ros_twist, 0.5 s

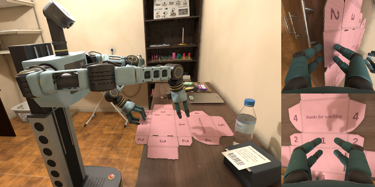R 645 -29 894, 24 14 -96, 3 -99 -13, 29, tips 19 -23 131, 19 23 131, -19 23 131, -19 -23 131. L 421 50 804, 72 1 -70, 70 1 72, 28, tips 19 22 131, 19 -21 131, -19 -22 131, -19 22 131. Base. Camera 566 -741 1270, -16 92 -36, 99 15 -7

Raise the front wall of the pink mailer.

right_twist: {linear: {x: 0.000, y: 0.000, z: 0.000}, angular: {x: 0.00, y: 0.00, z: 0.00}}
right_gripper: {position: 0.030}
right_thumb: {thumb_x: 0.000, thumb_y: 0.000, thumb_z: 0.000}
right_index: {index_x: 0.000, index_y: 0.000, index_z: 0.000}
right_middle: {middle_x: 0.000, middle_y: 0.000, middle_z: 0.000}
right_ring: {ring_x: 0.000, ring_y: 0.000, ring_z: 0.000}
left_twist: {linear: {x: 0.000, y: 0.000, z: 0.000}, angular: {x: 0.00, y: 0.00, z: 0.00}}
left_gripper: {position: 0.016}
left_thumb: {thumb_x: 0.000, thumb_y: -0.013, thumb_z: 0.000}
left_index: {index_x: 0.000, index_y: 0.014, index_z: 0.000}
left_middle: {middle_x: 0.000, middle_y: 0.012, middle_z: -0.001}
left_ring: {ring_x: 0.000, ring_y: -0.014, ring_z: 0.000}
cmd_vel: {linear: {x: 0.000, y: 0.000}, angular: {z: 0.000}}
